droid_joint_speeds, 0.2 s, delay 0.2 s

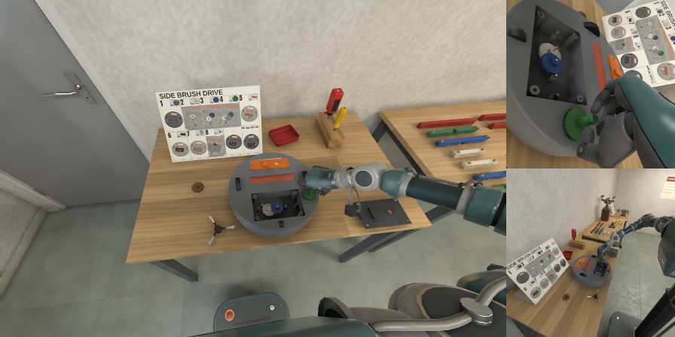R joints 46 79 -80 109 94 -22 -48, 442 -266 881, 19 -3 -98, 50 86 8, 11, tips 17 28 106, 17 66 108, 6 43 74, -10 40 66, -22 39 59. Torso joints 779. Base. Camera 125 -16 1491, 58 -8 -81, -14 -99 0

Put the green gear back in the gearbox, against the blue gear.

[0.00, 0.00, 0.00, 0.00, 0.01, 0.00, -0.01, 0.95, 0.005, 0.021, 0.000, 0.005, -0.025, -0.002, 0.000, 0.000, 0.000, 0.000, 0.000, 0.000, 0.000, 0.000, 0.000, 0.000, 0.000, 0.000, 0.00]
